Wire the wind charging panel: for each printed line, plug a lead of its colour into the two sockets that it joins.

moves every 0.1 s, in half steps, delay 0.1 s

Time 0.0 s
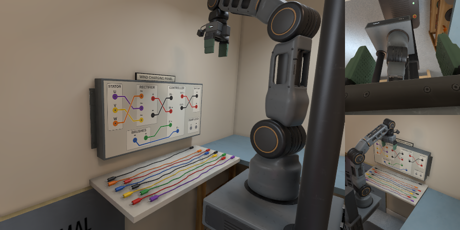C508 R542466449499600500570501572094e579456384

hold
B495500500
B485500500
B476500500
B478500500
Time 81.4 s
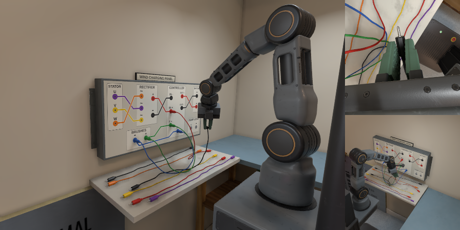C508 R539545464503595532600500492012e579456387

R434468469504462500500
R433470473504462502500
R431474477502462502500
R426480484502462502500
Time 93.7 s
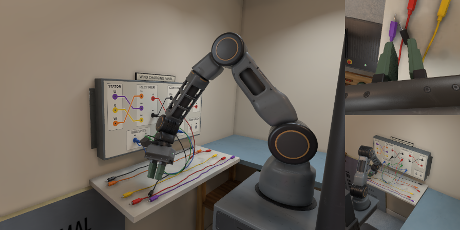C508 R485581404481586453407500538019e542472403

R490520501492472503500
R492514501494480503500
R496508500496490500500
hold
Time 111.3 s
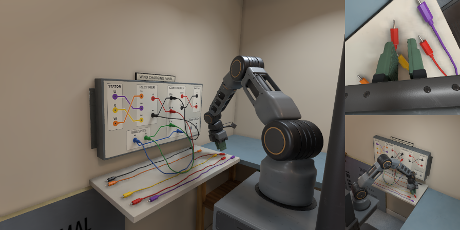C508 R569584503534593511532500405018e570481435

R494508517502522500500
R497504508502512500500
R498502502500504500503
hold
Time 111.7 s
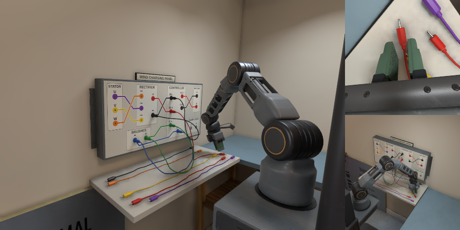C508 R568586506535593507519500402018e568486439

hold
hold
hold
hold
R508516503500498502500
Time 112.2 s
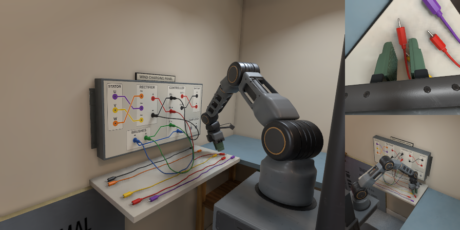C508 R567586506535593507519500402021e568486439

R513532505
R512536503
R506526501
R502514500
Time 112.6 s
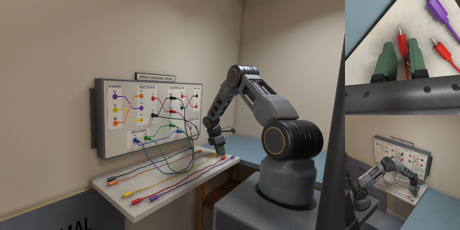C508 R569591507534594507519500402021e569488441

hold
hold
R500498500500498500479
hold
R500500500
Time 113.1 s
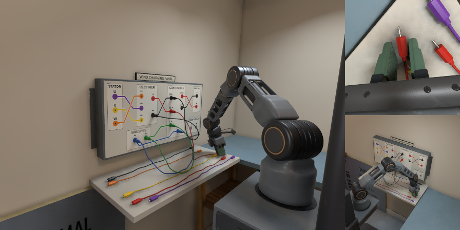C508 R570592507534594507520500402021e569489442

hold
hold
hold
hold
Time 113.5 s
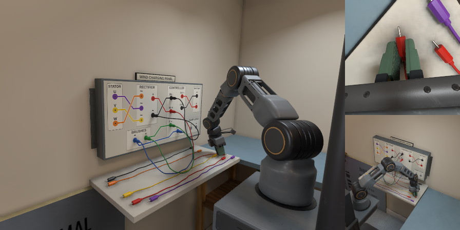C508 R570592507534594507520500402013e569489442

hold
R501472492500498500500
R506446479500492500500
R525446453500480502500
R543462431498468500500
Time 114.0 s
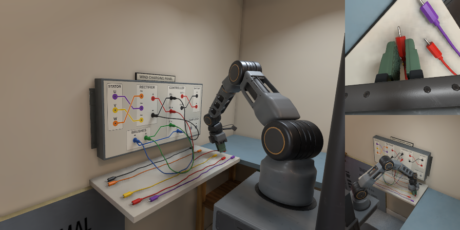C508 R571585504534594509525501403013e570484439

R533462432498462500500
R508452443500462500500
R483442456500462498500
R468434463500460498500
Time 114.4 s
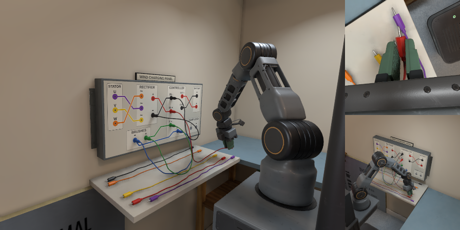C508 R575574489529594519553501415013e575468421

R458430468500460498500
R457430470500462498500
R455430471500462498500
R455430471500460500500
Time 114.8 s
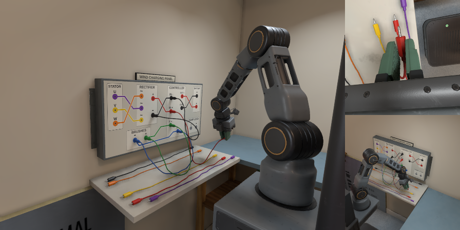C508 R567561483525593527573500432013e575462409

R457428470500462500500
R456430468500462498500
R454430469500462498500
R457430470502460500500
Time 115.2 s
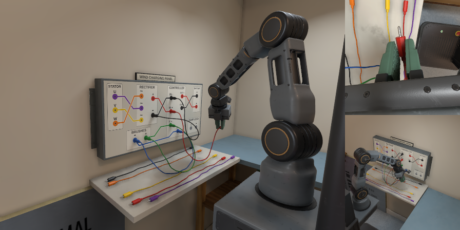C508 R557546477517593533590500456013e578457394

R457430470502460500500
R456430468500462500500
R452432469500462500500
R448434469500462500500
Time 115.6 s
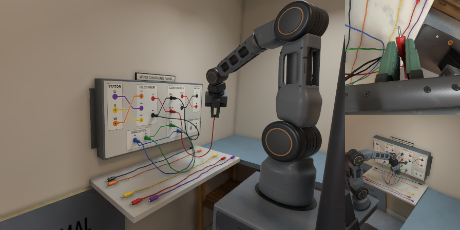C508 R548531470506592538599500484013e583456382

R440440470502460500500
R431446471502460500500
R419460472500462500500
R407472474500462502500
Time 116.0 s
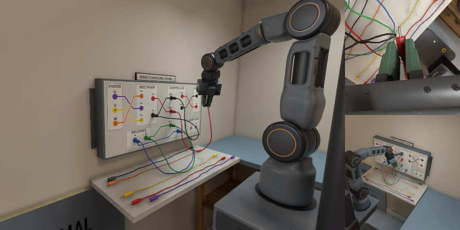C508 R534518463495592539599499513013e586456377

R399484481500460502500
R400490485502460502500
R400498489502460502500
R401502493502460502500
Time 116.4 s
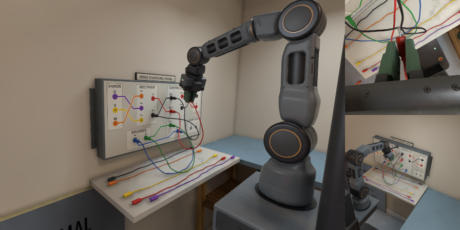C508 R511515458482591537590500544013e581456383

R399504495500462502500
R401506495500462502500
R411506495500466502500
R427506498502472502500
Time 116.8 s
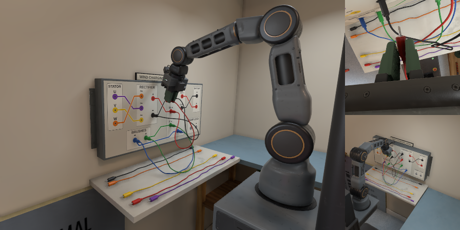C508 R493515456473591531576500565013e574457388

R458504500502484502500
hold
R500500502
R500502502
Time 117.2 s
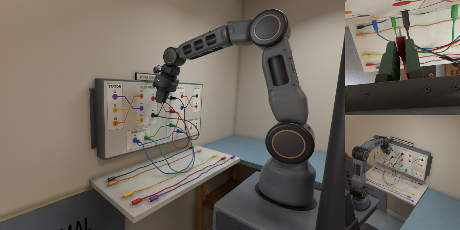C508 R485516456469591530569500572013e568458392

hold
hold
hold
hold
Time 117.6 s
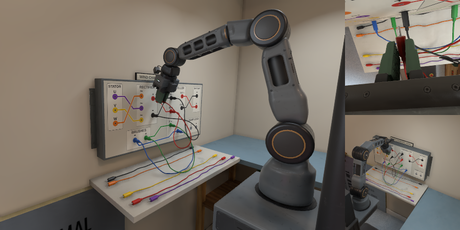C508 R485516456469591530569500572013e568459392

hold
hold
hold
hold
hold
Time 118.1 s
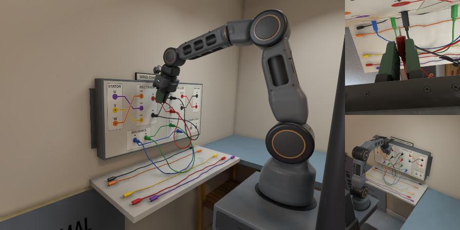C508 R485516456469591530569500572013e568459392

R499490508
R498484516
R496486521
R494492519
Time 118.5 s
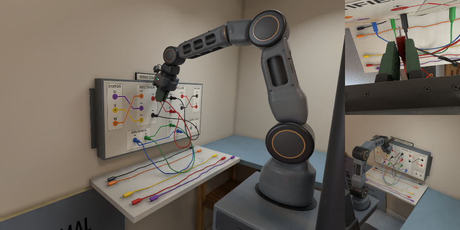C508 R485514458469591530569500572013e567459393

R492496515
R491500511
R489500511
R487500513
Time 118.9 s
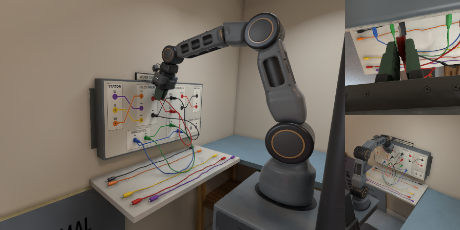C508 R483513461469591530569500572013e565460395

R486500516
R484500518500500500500
R486500516
R484500516
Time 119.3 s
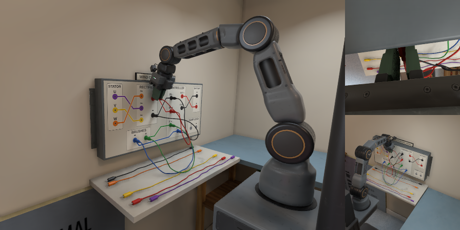C508 R480514464470591529569500572013e562461398

R487500513
hold
hold
hold
R497500506
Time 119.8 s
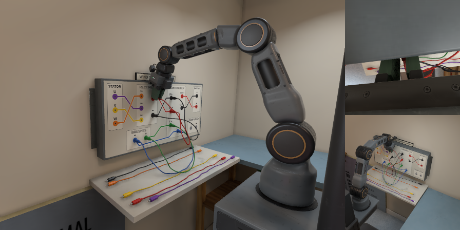C508 R480514464471591528569500572013e561462399

R502500500
R504500500
hold
hold
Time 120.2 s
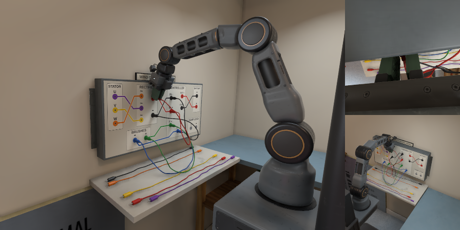C508 R480514464469591529569500573013e562461398

R502498500500500500514
R500498502
hold
hold
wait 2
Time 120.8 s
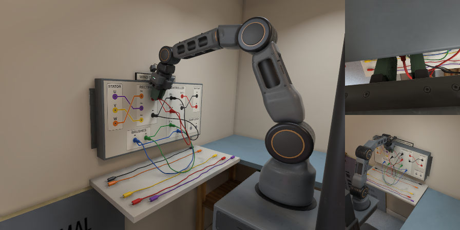C508 R480513464469591529569500573026e562461398

hold
hold
R509476487500498498504
R515452474498494496527
R513454454495482492500
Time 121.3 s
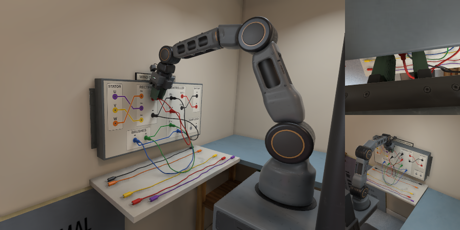C508 R480512464470591529568500573027e563461397

R506474441493472489540
R501486438492466485540
R502492439492466483540
R501500450492466483540
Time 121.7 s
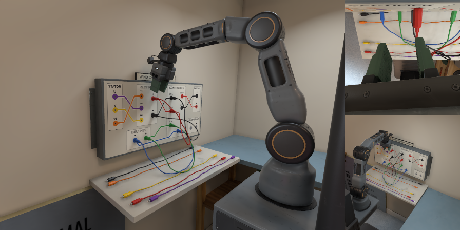C508 R482504451473595518551498586047e565459393

R499508456494466483538
R500514462496464482500
R500516464496464482523
R499520468496466482500
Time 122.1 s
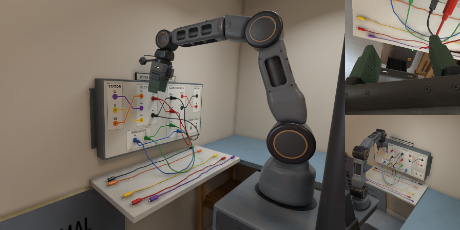C508 R482506442481598510530496595079e564460392

R499522470498466482506
R499524474500466482500
R499526476502466482500
R498528478504466481500
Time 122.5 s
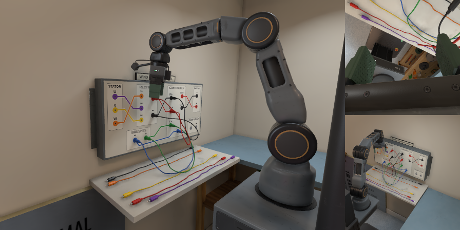C508 R482510436492600505504495600094e561460393

R497528476504466481500
R500528478506466481500
R500528480506466483500
R498528480508466483500
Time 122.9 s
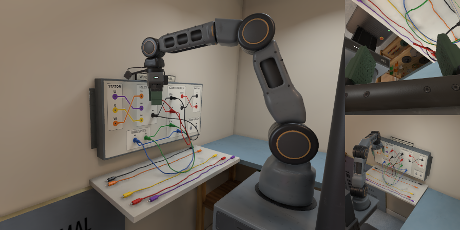C508 R482516431504600509478492597094e558461392

R498528480508466483500
R496528480510466485500
R496528480510466485500
R498528480512466485500
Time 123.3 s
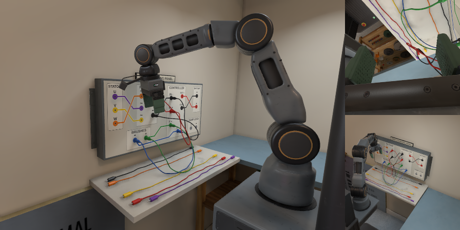C508 R482523426512598518453490588094e555462390

R496528480513466487500
R496526480513466489500
R496528482515466488500
R496528482515466490500
